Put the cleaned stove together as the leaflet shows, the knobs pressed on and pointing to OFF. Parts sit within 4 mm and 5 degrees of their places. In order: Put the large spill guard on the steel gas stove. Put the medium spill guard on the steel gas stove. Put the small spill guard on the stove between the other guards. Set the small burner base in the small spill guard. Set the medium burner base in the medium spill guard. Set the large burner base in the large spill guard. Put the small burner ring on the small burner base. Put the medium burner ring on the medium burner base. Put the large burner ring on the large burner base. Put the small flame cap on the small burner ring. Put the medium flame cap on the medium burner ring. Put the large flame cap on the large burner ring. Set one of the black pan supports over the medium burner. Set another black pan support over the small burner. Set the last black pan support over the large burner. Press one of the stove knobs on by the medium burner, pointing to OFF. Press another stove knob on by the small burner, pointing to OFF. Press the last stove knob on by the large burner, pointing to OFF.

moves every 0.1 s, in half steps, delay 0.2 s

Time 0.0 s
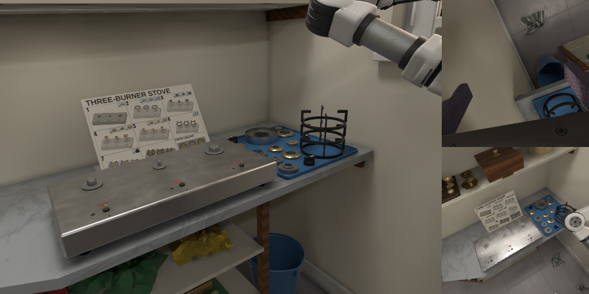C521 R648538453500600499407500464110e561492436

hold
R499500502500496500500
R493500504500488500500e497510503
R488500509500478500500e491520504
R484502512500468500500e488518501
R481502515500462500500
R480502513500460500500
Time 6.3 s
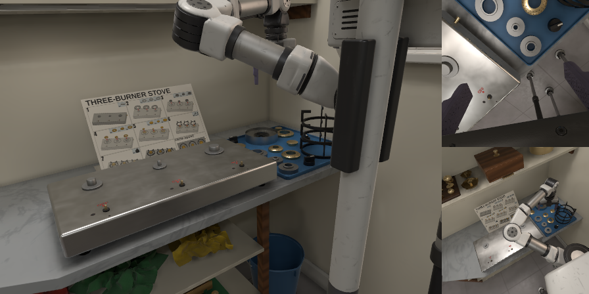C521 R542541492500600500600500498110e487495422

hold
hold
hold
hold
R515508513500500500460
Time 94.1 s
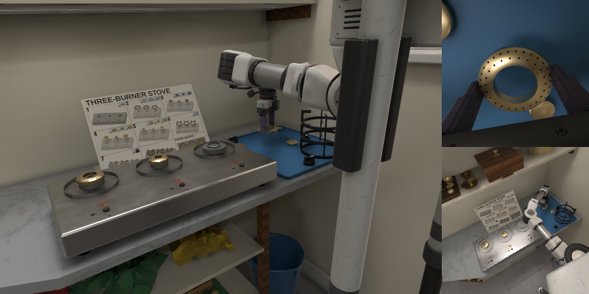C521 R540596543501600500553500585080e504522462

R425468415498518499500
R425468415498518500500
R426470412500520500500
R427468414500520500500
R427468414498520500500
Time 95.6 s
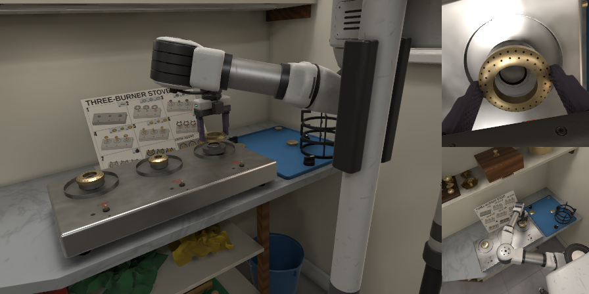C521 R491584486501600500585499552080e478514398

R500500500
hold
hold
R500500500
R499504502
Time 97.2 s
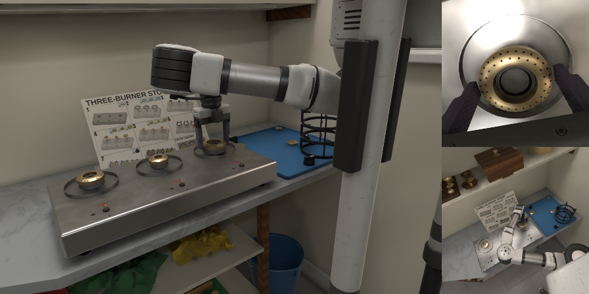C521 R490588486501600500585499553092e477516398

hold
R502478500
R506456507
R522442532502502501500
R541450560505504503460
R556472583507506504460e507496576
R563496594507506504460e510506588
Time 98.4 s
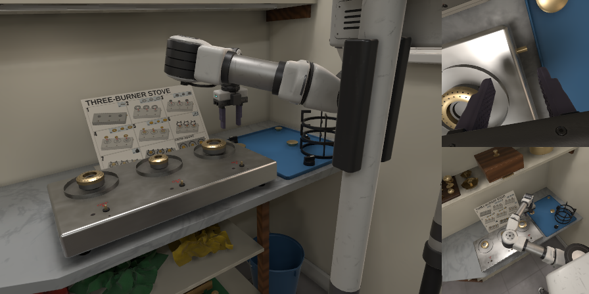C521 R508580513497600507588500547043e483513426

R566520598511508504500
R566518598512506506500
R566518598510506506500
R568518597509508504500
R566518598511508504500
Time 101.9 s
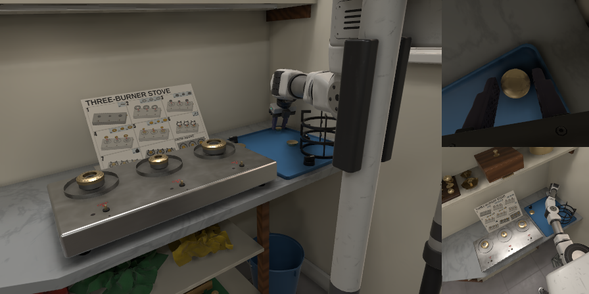C521 R562610592490593535596499529033e549540485

R500500500
R500494500
R500484500
R500476500
R500474500
R500480500
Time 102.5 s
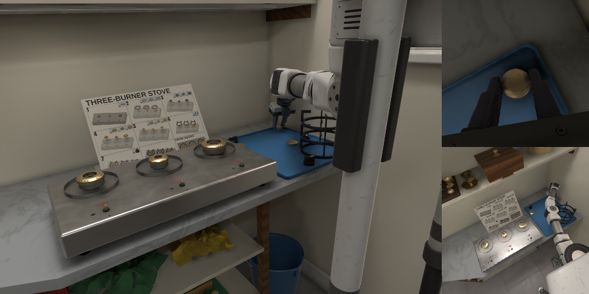C521 R562608592490593535596499529033e548539485

hold
hold
hold
R486496485
R469488464500498500500
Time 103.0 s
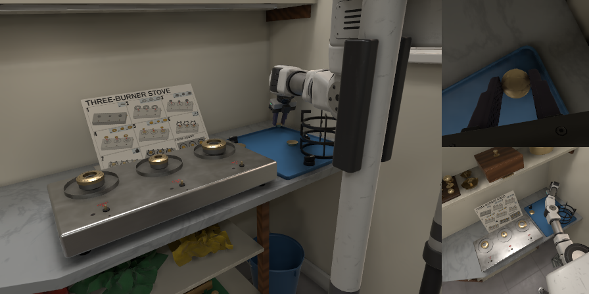C521 R562605592490593535596499529033e547537485

R445480441500496500500
R435478425500496500500
R427476414500496500500
R426474412500496500500
R424474411498494500500
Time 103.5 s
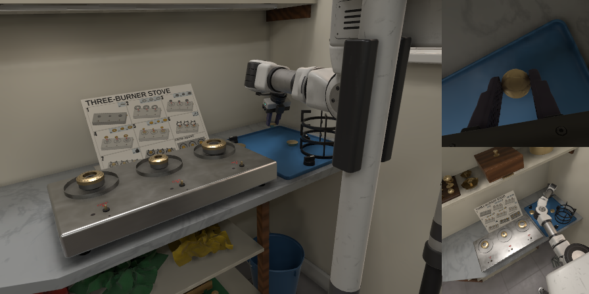C521 R550601577489593535595499531033e522530475

R424474413498494500500
R424474413498494500500
R424474413
R424474413500496498500
R424474413500494498500
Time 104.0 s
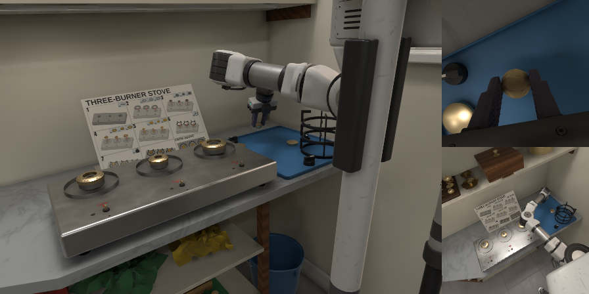C521 R531594556487593534593500535033e499521456

R424474413500494500500
R424474413498494500500
R424474413
R424472413498496500500
R424472413500494500500
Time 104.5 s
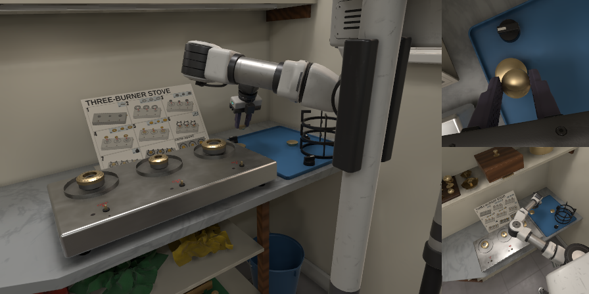C521 R513588534486593534592499540033e486515433

R424474413500494500500
R427476414500494500500
R427476414
R427474414498496500500
R424474413500494500500
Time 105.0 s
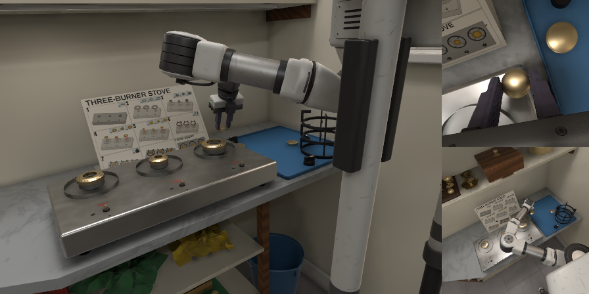C521 R494581513485593534590499543033e479510408

R424474413500494500500
R425474415500494498500
R425474415
R427476414500496500500
R426478412500494500500
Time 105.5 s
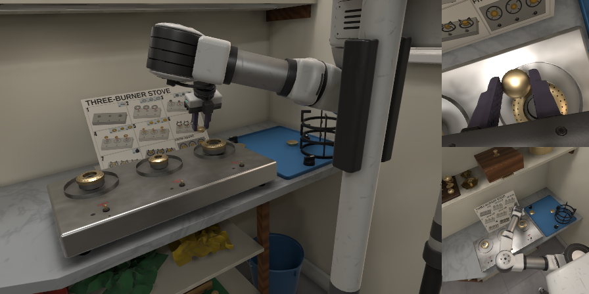C521 R476574491484593533588498547033e480507383

R427480414
R424486413498494500500
R425498415
R433524423500496500500
R444546435500496500500
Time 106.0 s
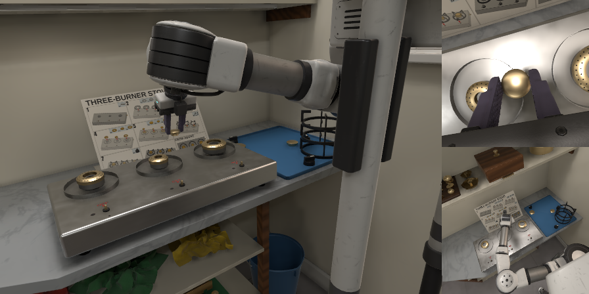C521 R457570470482593533586499551033e486508363

R466556461
R484548483
R497530497
hold
hold
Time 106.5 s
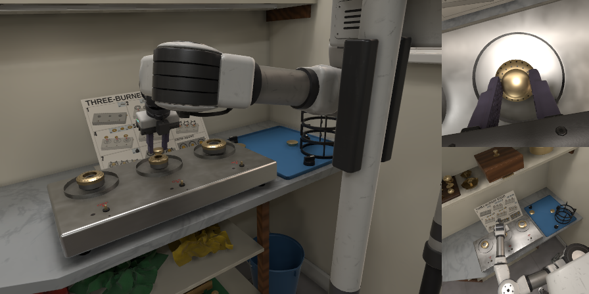C521 R449581461481593532585499552033e487515357

hold
R500502498
R498506499
R497508497
R498508499
R500510498
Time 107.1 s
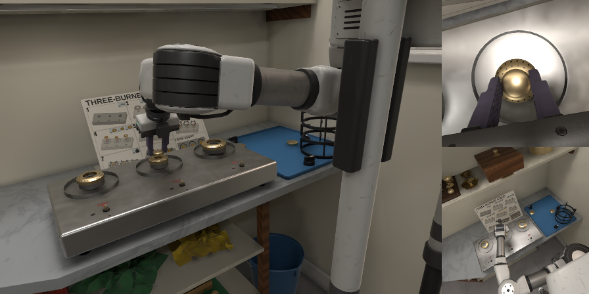C521 R449582461481593532585499552033e487515357

R500510500
R500508500500500500512
hold
hold
hold
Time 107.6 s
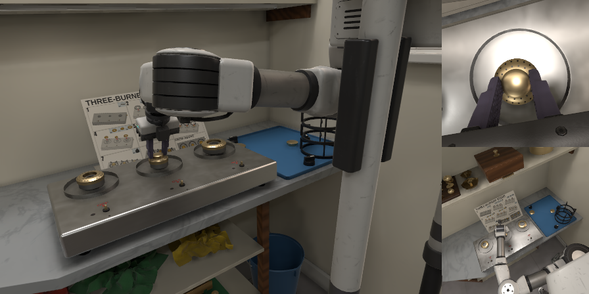C521 R449584461481593533585499552033e487516357

hold
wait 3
R503480503
R510458508498500500500
R536446524495498497500
R563454541492494494514
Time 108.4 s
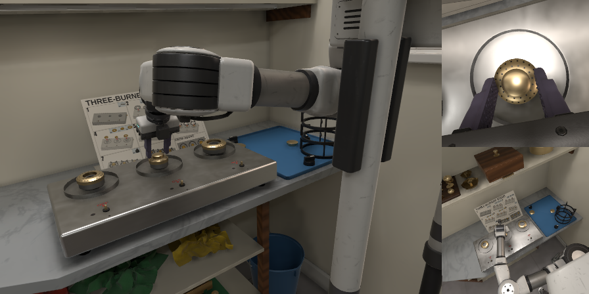C521 R449580461481593532585499552045e487514357

R585474556490492494500
R593492563488492493500
R595506566488492493500
R595510564488492493500
R597512564488492493500
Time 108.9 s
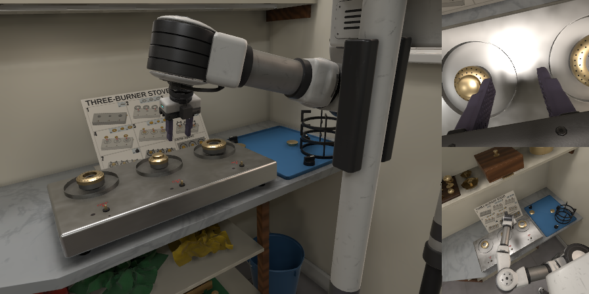C521 R469574474485596523582499558059e484505372

R597510564489492490500
R595510566489492490500
R595512564489492490500
R595512564490492492500
R597512564490492492500
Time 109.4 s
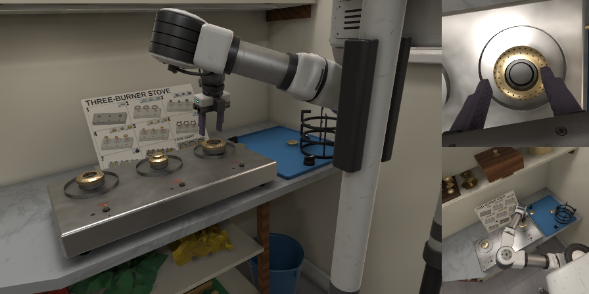C521 R493577490491599512577500563059e481502396

R597510566489494490500
R597510566489494490500e514518606
R595510564491492490500
R595510566491492490500
R595510566491492490500
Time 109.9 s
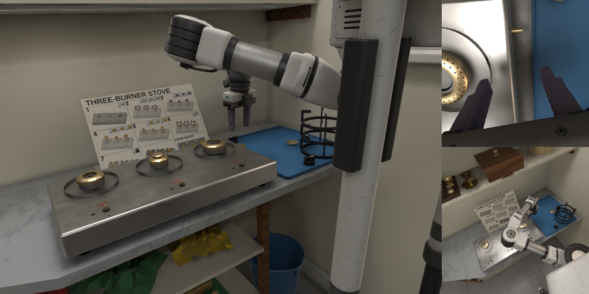C521 R517580506498600502573500568059e484505423

R597510566491492490500
R597510564491492490500
R597510566491492490500
R597514566491492490500
R595518566492492492500
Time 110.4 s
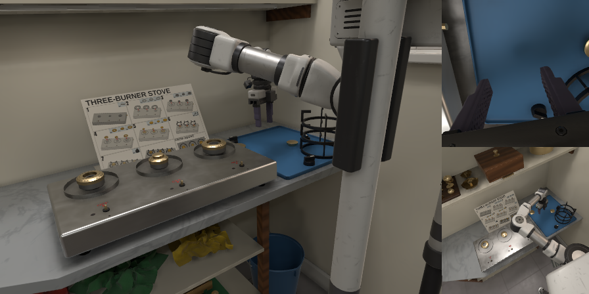C521 R541583522507600494568500573059e495510447

R593526565492492492500
R590538561493494489500
R578558552494494491500
R560570539496494493500
R534568523
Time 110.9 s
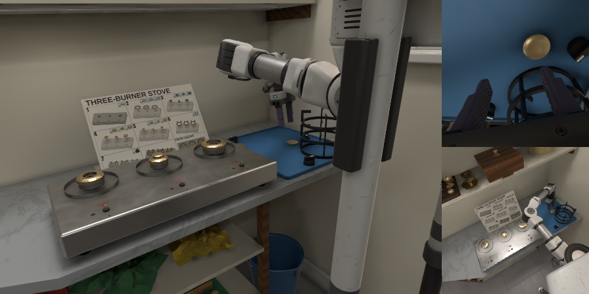C521 R564591537515598486564501577059e511519467

R515554511
R501530504
hold
R498500500
hold
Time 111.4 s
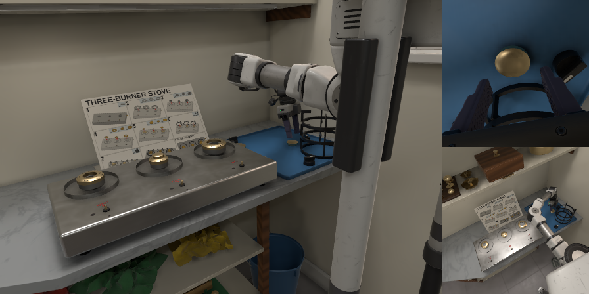C521 R568602540517598486562500578059e516526471

hold
R500516498
R498532499
R498542499
R498534500
R500522500
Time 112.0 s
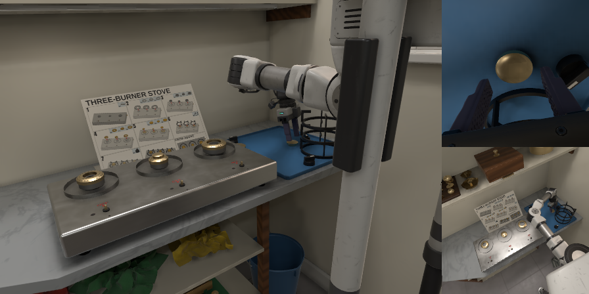C521 R568607540517598486562500578059e515529471

hold
hold
R500500500500500498460
R500500500500500498460
R500500500500500500460
hold
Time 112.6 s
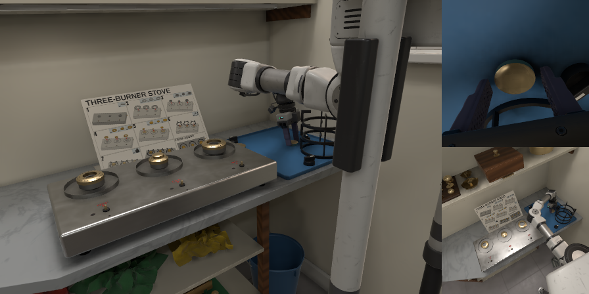C521 R568610540518597486562500578059e516531471

R500500500500500500460
R500500500500500500490
R500498500500500500490
R500490500500500500490
R500478500
R500474500
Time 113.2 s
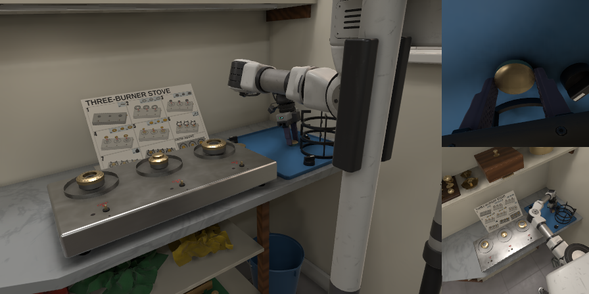C521 R568610540518597486562500578045e516530471

R500476500
R500486500
hold
hold
hold
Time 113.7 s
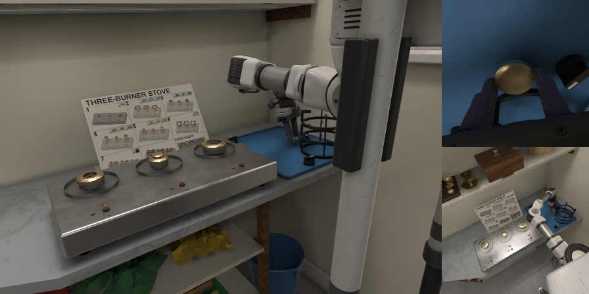C521 R568605540518597486562500578045e515528471

hold
R498476499
R490452494
R474426484
R458418469498502500500
R437420457
R422434448498504500500
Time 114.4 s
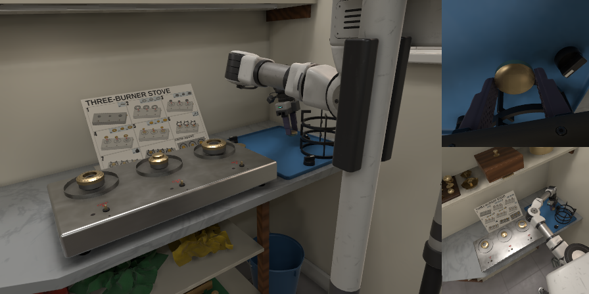C521 R565595538518598487562500578045e511521467

R410452441
R407464437500504500500
R405474434
R405480434500504500500
R402486432
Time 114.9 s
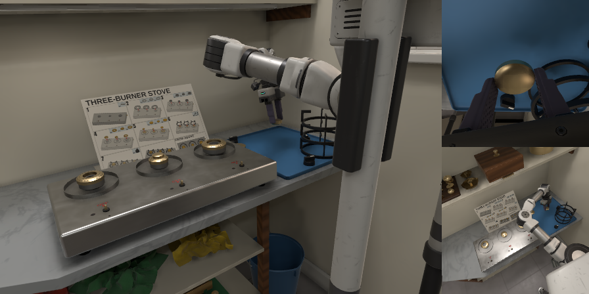C521 R547582526517598486564500577045e498513453

R403490434498504500500e454500418
R403492434e458504417
R405494434e465502420
R403494434500502500500e471494418
R403494434500504500500
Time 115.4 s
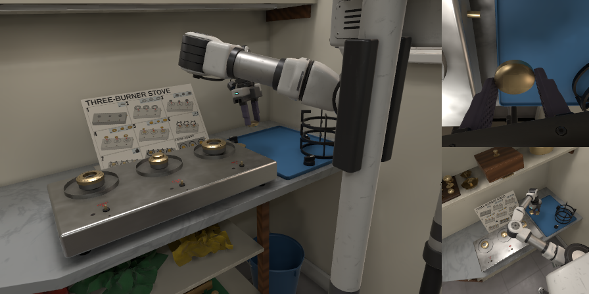C521 R523578510517598486566499575045e486511432

R403494434
R405494434498504500500
R403494434
R402494432498504500500
R402494432
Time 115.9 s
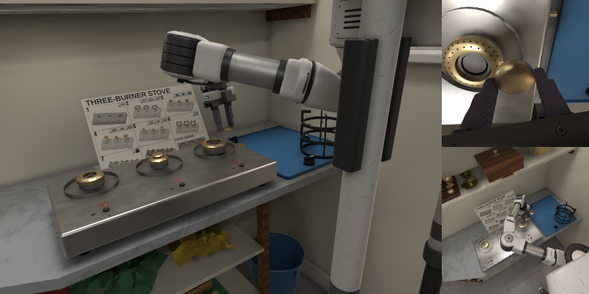C521 R496577492516598486568499573045e479510409

R403494434500504500500
R403494434
R403494434500504500500
R405494434
R405494434500502500500
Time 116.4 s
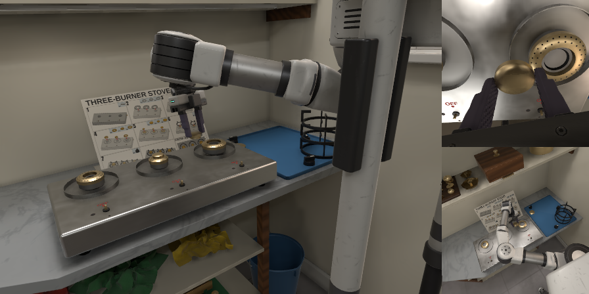C521 R472575475516598485570499571045e478511394

R403494434500502500500
R403494434500504500500
R403494434
R403492434499504502500
R403492434
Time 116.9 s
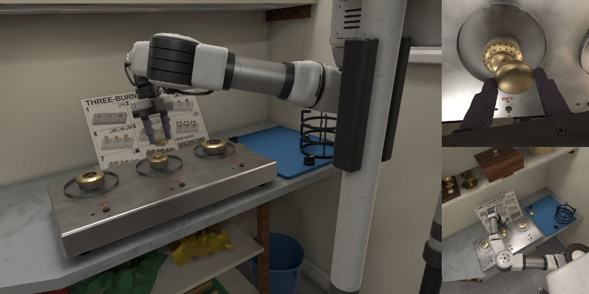C521 R450574461517598486572498569045e479512388

R403494434500504500500
R403496434
R403500436
R410514441499502502500
R420530447499504502500
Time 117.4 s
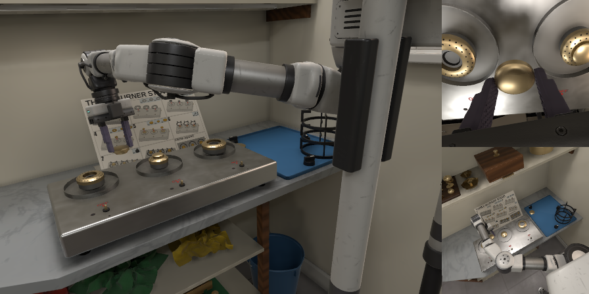C521 R423573443516598485574498567045e478515389

R447542465
R474544484
R491530498
hold
hold
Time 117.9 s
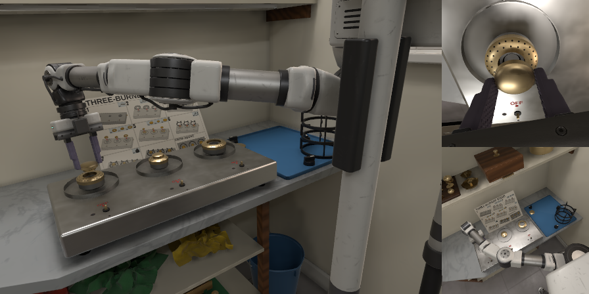C521 R409581433515598484575499566045e476521395

hold
hold
R500502500502500500500
R500506500
R500510500
R500510500
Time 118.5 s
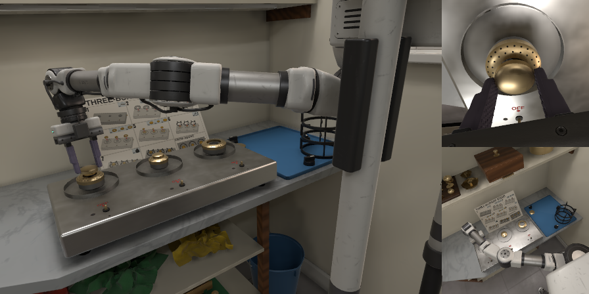C521 R408582433515598485575498566045e476522395

R500512500
R500510500500500500511
hold
R500502500
hold
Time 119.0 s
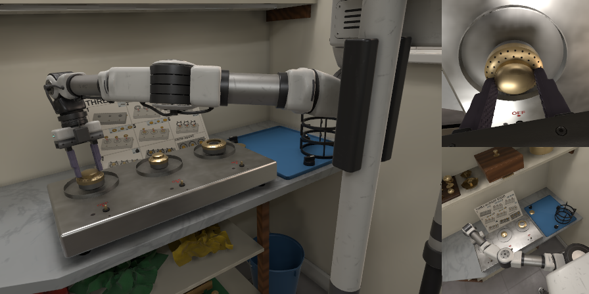C521 R408585433515598485575498566045e476523395

hold
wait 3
R502476501
R508452506500498500500
R527432527500494502500
R548432548502490501514
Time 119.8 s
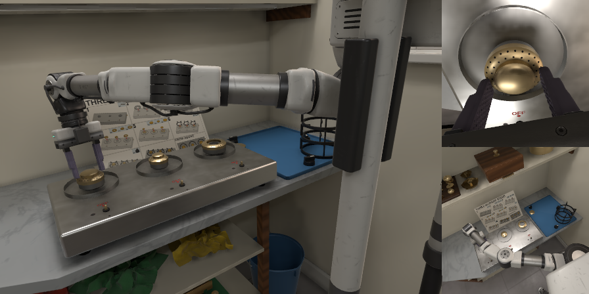C521 R409582434515598485575498566056e477520395

R569450568503486503500
R580472580503482503500
R585494585503480503500
R586506587505480503500
R586514587505482503500
